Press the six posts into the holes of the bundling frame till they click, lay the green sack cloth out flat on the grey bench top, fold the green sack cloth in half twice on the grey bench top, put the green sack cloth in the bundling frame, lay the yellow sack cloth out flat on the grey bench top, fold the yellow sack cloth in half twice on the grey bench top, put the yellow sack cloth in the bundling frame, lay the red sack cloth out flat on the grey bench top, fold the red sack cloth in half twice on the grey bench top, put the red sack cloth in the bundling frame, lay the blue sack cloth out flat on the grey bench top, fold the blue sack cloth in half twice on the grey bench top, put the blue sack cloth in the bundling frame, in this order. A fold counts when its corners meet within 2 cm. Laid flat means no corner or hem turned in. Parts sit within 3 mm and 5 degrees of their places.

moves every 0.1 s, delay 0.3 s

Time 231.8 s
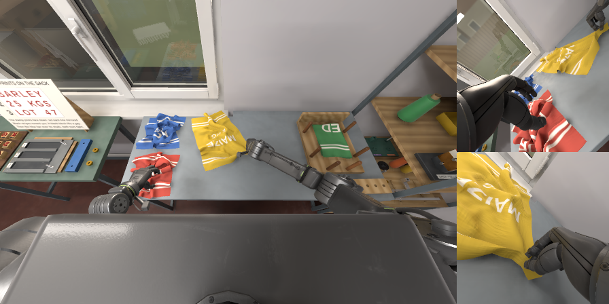C563 R532684343500600500499500600000t512529605i519541605m504540606r491536547l482535543e582613270 L428652293503598520487521403041t512487605i520434605m505434605r492467556l482467550e428609188 E500562

hold
hold
hold
L512503502499498500500t500498500i500502500m500502500
L525508506498496500500t500496500e522513508
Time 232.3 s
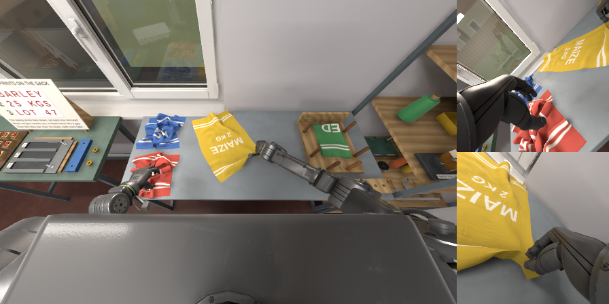C563 R543685341500600499500501600000t512529605i519541605m504540606r491536547l482535543e589611266 L428652293503598520487521403041t512487605i520434605m505434605r492467556l482467550e428609188 E500562

L541513511496494500500t501491499i500504500m500505499r500499498l500500498e529517513
L552516515496493500500t500499500i500501500m500501500r500499500l500500499e530518518
L559518517495492500500t500502500m500499500l500500501e532519521
L563519518495491500500r500500501l500500501e533519524
L564519518495491500500e532518527
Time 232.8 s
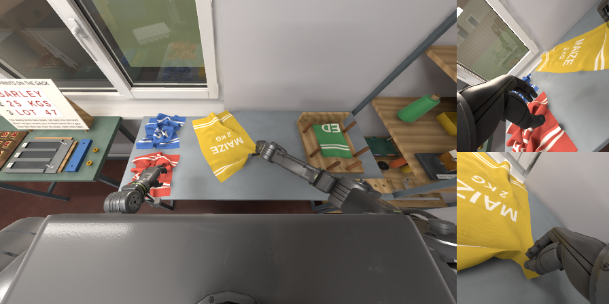C563 R543685341500600499500501600000t512529605i519541605m504540606r491536547l482535543e589611266 L439657296502599517492517402031t513481604i520437605m505438605r492466555l482467549e436614192 E500562

L565519518495491500500e530517530
L565519518495491500500e527516533
L564519518495491500500e524514537
L564519518495491499500e522513541
L563520518495491499500e519512545
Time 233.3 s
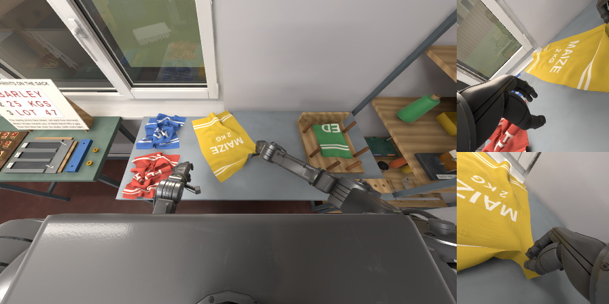C563 R542685341500600499500501600000t512529605i519541605m504540606r491536547l482535543e589611266 L465665304500600509506509401037t513485604i520436605m505436605r492466556l482467550e449622203 E500562

L559524516495492499500e514510548
L552529514495493500500e508508549
L535536510497495500500e497506544
L519541505e488504537
L505538501e483502528
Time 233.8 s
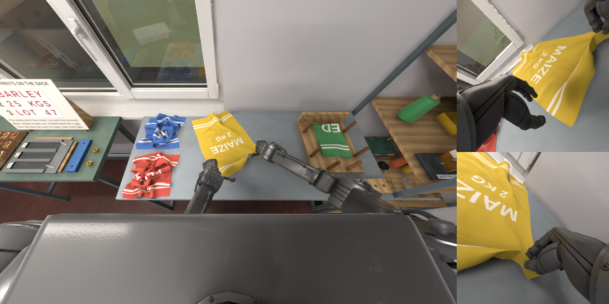C563 R542685341500600499500501600000t512529605i519541605m504540606r491536547l482535543e589611266 L491675311500600501518501402037t513485604i520436605m505436605r492466556l482467550e457627222 E500562

L500531499e484501521
L498519499e489501513
hold
L499503499
hold
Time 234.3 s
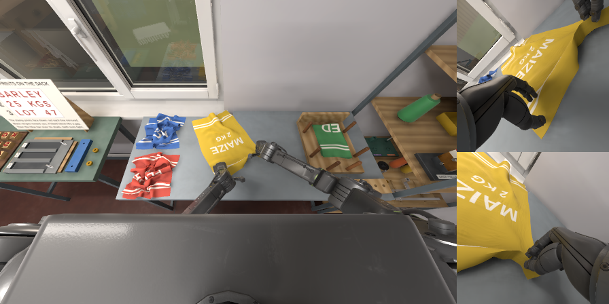C563 R542685341500600499500501600000t512529605i519541605m504540606r491536547l482535543e589611266 L496690312499600500521500402037t513485604i520436605m505436605r492466556l482467550e452628233 E500562

hold
L499502499
Lt500495500i500505500m500505500
hold
Li500505500m500505500
Lt500495500i500505500m500505500
Li500505500m500505500
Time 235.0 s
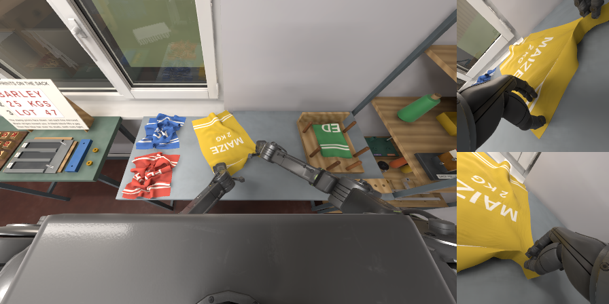C563 R542685341500600499500501600000t512529605i519541605m504540606r491536547l482535543e589611266 L496690313500600500521500402036t512485604i520437605m505436605r492466556l482467550e452628234 E500562

Lt501495500i500505500m500505500
Lt501495500i500505500m500505500
Lt501494500i500505500m500505500
Lt501494500i500506500m500505500
Lt500493500i500506500m500505500
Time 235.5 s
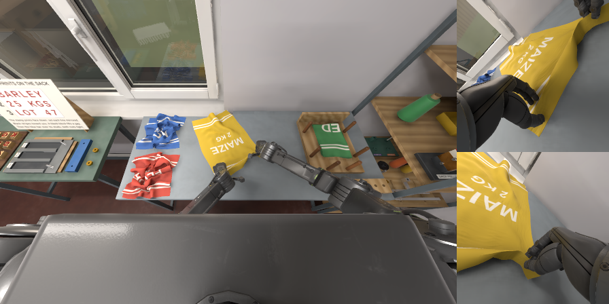C563 R542685341500600499500501600000t512529605i519541605m504540606r491536547l482535543e589611266 L496690313500600500521500402024t512482605i520445605m505445605r492466556l482467550e452628234 E500562

Lt500493500i500506500m500505500
Lt500493500i500507500m500505500
Lt501492499i500507499m500505500
Lt501492499i500508498m500505500
Lt501492499m500505500
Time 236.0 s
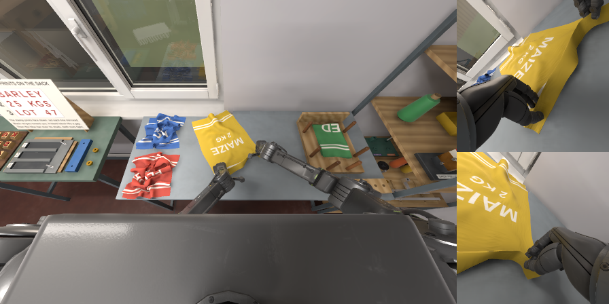C563 R542685341500600499500501600000t512529605i519541605m504540606r491536547l482535543e589611267 L496690313500600500521500402011t512476605i520453606m505453605r492466556l482467550e452628234 E500562

Lt501497500m500505500
Lt501493498i498504498m500503498
Lt501485495i497507497m499506496r500500498l500500498
Lt502478492i496510496m499508495
Li496510496m499509495r500500497l501500498
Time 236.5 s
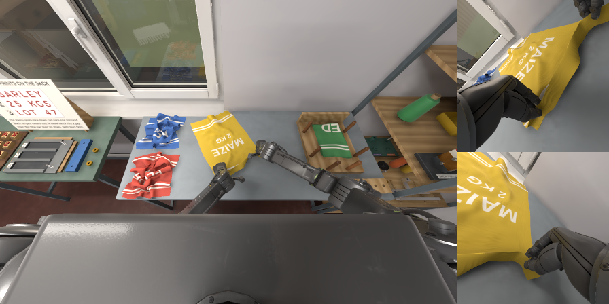C563 R542685341500600499500501600000t512529605i519541605m504540606r491536547l482535543e589611266 L496690313500600500521500402000t512472605i521459605m505459606r492466556l482467550e452628234 E500562

Ll501499498
Lr500500498
Lr500500498l500500498
Lt502479492r500500498l500500498
Lr500500498
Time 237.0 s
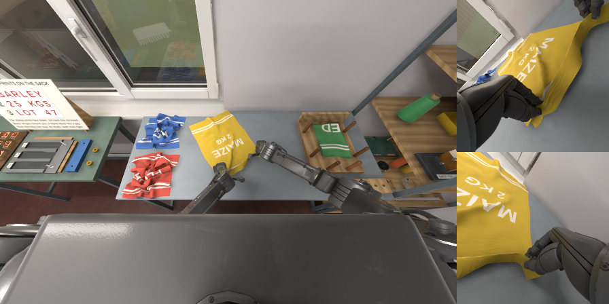C563 R542685341500600499500501600000t512529605i519541605m504540606r491536547l482535543e589611266 L496690313500600500521500402000t513470605i522460605m507460605r492466553l483466547e452628234 E500562

Lr500500498l500500498
Lr500500498
R500497500 L499498499r500499498l500499498
R500491500 L499487499
R500481499 L499472501
R499469498501500500500 L497456505r499499499
R498461496504500500500 L495448511503502500500
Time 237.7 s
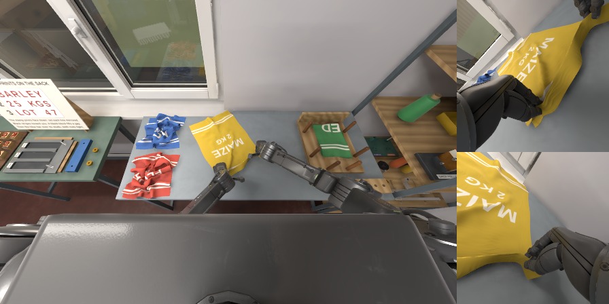C563 R542685341500600499500501600000t512529605i519541605m504540606r491536547l482535543e589611266 L496689313500600500521500402000t513470605i522461605m507459605r492466548l482466543e452628234 E500562

R497457494509500500500e518491493 L493448517508505501500e486499507
R497455491513500500500 L490449524513508501500r500499499
R496451490515500500500 L488449529515509502500
R496447489516500500500 L487447532516510501500
R495443490516500500500 L486445533516509501500
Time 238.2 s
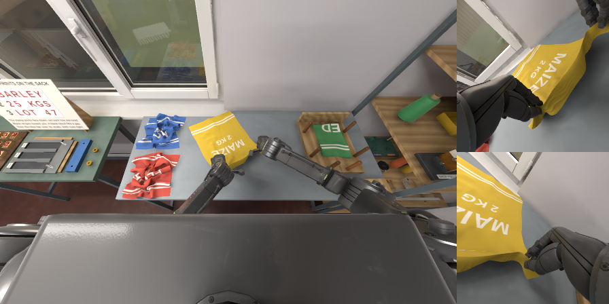C563 R542669340500600508500492600000t512529605i519541605m504540606r491536547l482535543e596608264 L494669318499600507517507402000t513469605i522461605m507459605r491464547l482465543e448628235 E500562

R494442491515500500500e514492493 L486444532515509501500
R493441495515500500500e511492498 L486442530515508501500
R492441499516500500500e507493501 L486440526516506501500
R490440503517500500500e502496504 L486438521517504501500
R489439506518500500500e499498507 L487437516518502501500
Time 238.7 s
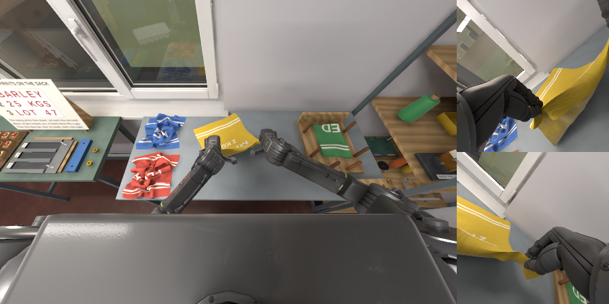C563 R540646337500596529500471596000t512529605i519541605m504540606r491536547l482535543e603605259 L489646333500596529503529404000t513470605i522461604m507459605r491464547l482465543e439626242 E500562

R488437508518500500500e495498511 L487436513518500500500
R487436510518500500500e493498515 L487436512518500500500
R487435511518500500500e491497518 L487436512517500500500
R486436512517500500500e487501518 L487436512517500500500
R486435512517500500500e479509514 L486436512517500500500
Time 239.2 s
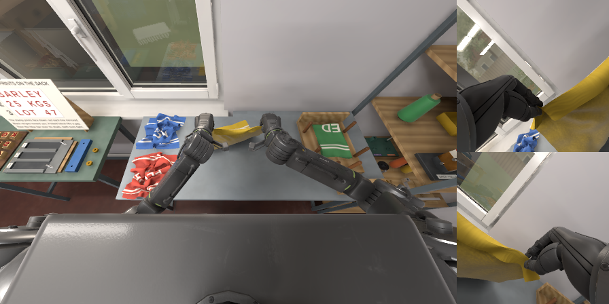C563 R537622340500587550500450587000t512529605i519541605m504540606r491536547l482535543e603603261 L484622340500587549500549413000t513470605i522461604m507460605r491464547l482465543e435625247 E500562

R486436511517500500500e470518509 L487437512517499500500
R488439511517500500500e462523505 L487439511516500500500
R489444509515500500500e460523504 L489444510515500500500
R492454508513501500500e463519504 L490454508513500500500
R494466506510501500500e471513503 L493466505509500500500
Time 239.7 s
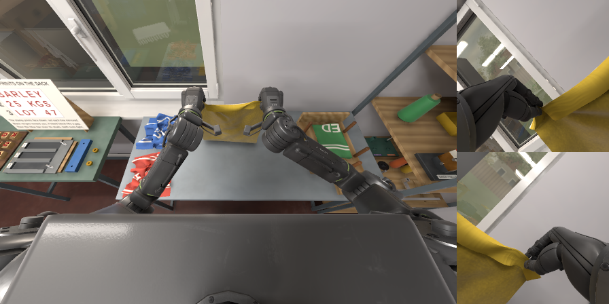C563 R531595346500572569500431573000t512529605i519541605m504541606r491536547l482535543e597605267 L479595346500573569500569427000t513470605i521461604m507460605r491464547l482465543e432622255 E500562

R497481503e482508502 L496480502
Re492504500 L499491500503500500500
hold
R500499499
hold
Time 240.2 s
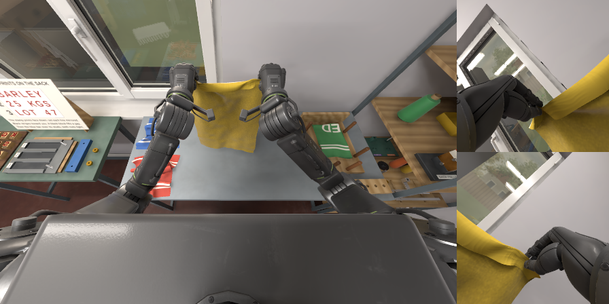C563 R528579349501562579500421562000t512529605i519541605m504541606r491536547l482535543e583612269 L476579350500562578500578438000t513470605i521462604m507460605r491464547l482465543e431618263 E500562

hold
hold
hold
L500499498
hold
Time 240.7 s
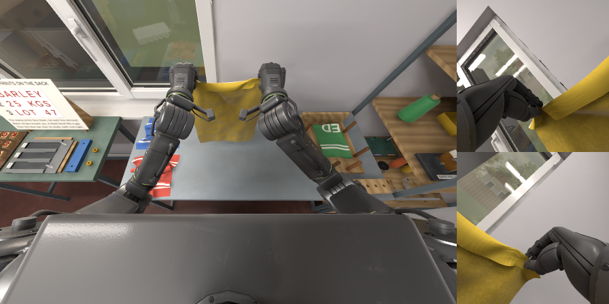C563 R528579350501561579501421561000t512529605i519541605m504541606r491536547l482535543e583613269 L476579350500562579500579438000t513470605i521462604m507460605r491464547l482465543e431619263 E500562

hold
hold
hold
hold
hold
